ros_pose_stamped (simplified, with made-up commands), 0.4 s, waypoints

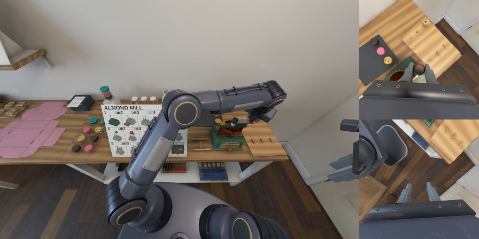R 272 -411 282, 0 0 -100, 87 -50 0, 40. L 518 -243 205, 37 -21 -90, -51 -86 -1, 29. Base. Camera 47 17 658, 63 16 -76, 24 -97 0
right_pose: {position: {x: 0.2718, y: -0.4112, z: 0.2816}, orientation: {x: -0.866, y: -0.500, z: 0.000, w: 0.000}}
right_gripper: {position: 0.0397}
left_pose: {position: {x: 0.5177, y: -0.2434, z: 0.2048}, orientation: {x: 0.941, y: -0.258, z: 0.212, w: 0.054}}
left_gripper: {position: 0.0293}
base: {forward: 0.0000, left: 0.0000, turn_left: 0.000}

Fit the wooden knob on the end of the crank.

right_pose: {position: {x: 0.2719, y: -0.4114, z: 0.2813}, orientation: {x: -0.866, y: -0.500, z: 0.000, w: 0.000}}
left_pose: {position: {x: 0.5176, y: -0.2437, z: 0.2029}, orientation: {x: 0.941, y: -0.258, z: 0.214, w: 0.058}}
left_gripper: {position: 0.0403}
base: {forward: 0.0000, left: -0.0001, turn_left: 0.000}
